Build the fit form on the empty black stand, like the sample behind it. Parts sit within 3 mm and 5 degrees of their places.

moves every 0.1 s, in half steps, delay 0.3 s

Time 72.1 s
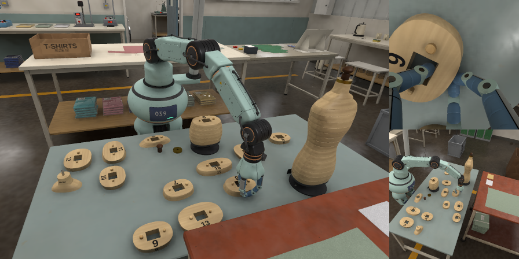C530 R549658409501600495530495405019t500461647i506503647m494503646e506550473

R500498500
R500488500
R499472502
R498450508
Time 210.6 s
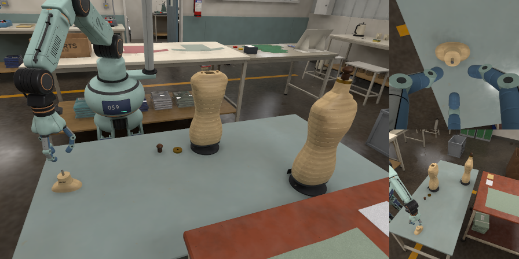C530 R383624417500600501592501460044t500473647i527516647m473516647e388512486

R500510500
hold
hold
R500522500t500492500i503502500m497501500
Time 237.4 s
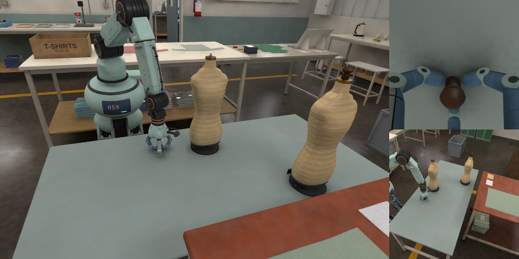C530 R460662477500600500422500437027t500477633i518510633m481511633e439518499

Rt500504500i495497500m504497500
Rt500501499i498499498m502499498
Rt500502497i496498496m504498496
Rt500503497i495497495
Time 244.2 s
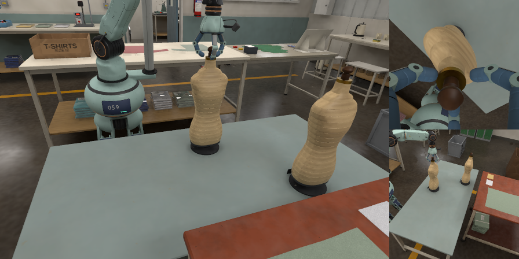C530 R513555488499600499422499438053t500465636i529517637m470517636e438490530

R500482500
R498466499
R497448501t500499501
R489440503
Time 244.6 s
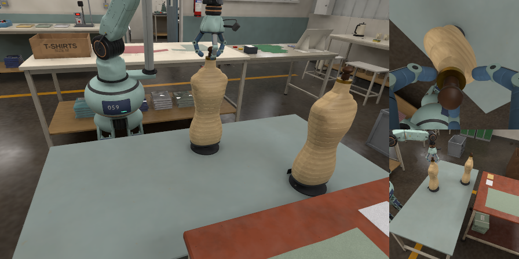C530 R513555488499600499422499438055t500465636i531518637m469518637e438490530

R474444505
R450456510
R426472515
R408484518
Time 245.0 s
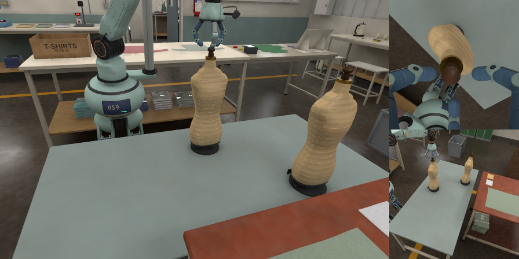C530 R511544488499600499422499438056t500464637i531518637m469518637e437489531

R403492519
R404498520
R413500518
R424500515
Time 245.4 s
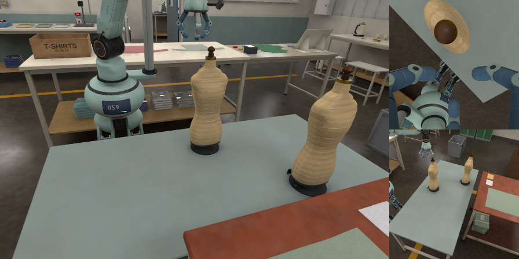C530 R495538492500600499422499438056t500464637i531518637m469518637e423480536

R442500512
R458500508
R474500505
R485500503
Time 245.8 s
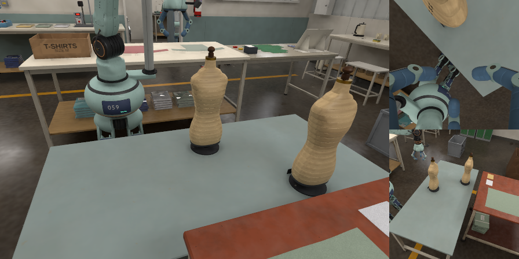C530 R477538496500600499422499438056t500464637i531518637m469518637e406473544

hold
hold
hold
hold
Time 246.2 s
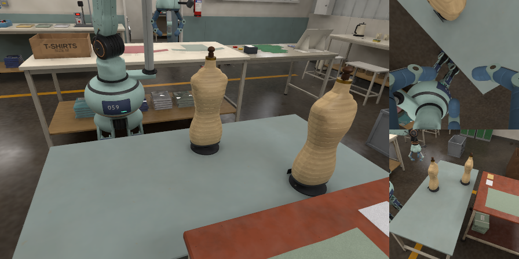C530 R471538497499600499422499438056t500464637i531518637m469518637e401471547

hold
hold
hold
hold
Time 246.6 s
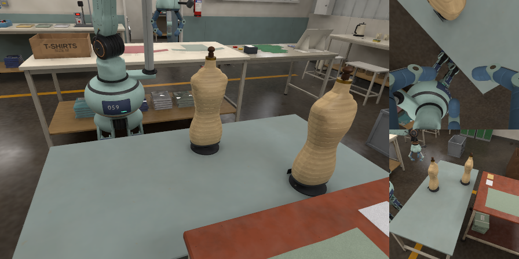C530 R471538496499600499422499438056t500464637i531518637m469518637e401471547

hold
hold
hold
hold
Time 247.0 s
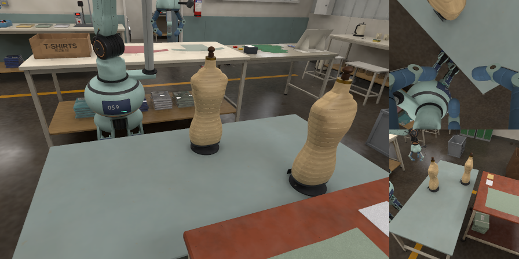C530 R472538496499600499422499438056t500464637i531518637m469518637e401471547

done
